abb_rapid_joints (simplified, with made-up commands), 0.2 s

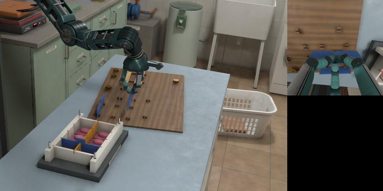R joints 40 44 63 40 -104 105, 514 -286 117, -6 1 -100, -69 -72 3, 1, tips 0 -7 152, 6 4 151, -10 6 153. Torso joints 751. Base. Camera 356 -1729 800, 13 89 -44, 99 -10 8
MoveAbsJ [40.5,44.2,63.2,39.8,-103.8,105.3], v10, fine, tool0;
g_MoveTo 1.2;
Set_thumb [0.0,-7.5,151.8];
Set_index [6.5,3.7,151.4];
Set_middle [-10.2,5.9,152.9];
Set_torso [750.9];
Set_base [0.0,0.0,0.0];

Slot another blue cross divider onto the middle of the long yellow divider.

MoveAbsJ [44.5,45.9,66.3,39.1,-102.8,114.5], v300, fine, tool0;
g_MoveTo 0.0;
Set_thumb [0.0,3.6,145.4];
Set_index [-7.6,-4.0,142.1];
Set_middle [8.1,-4.5,141.5];
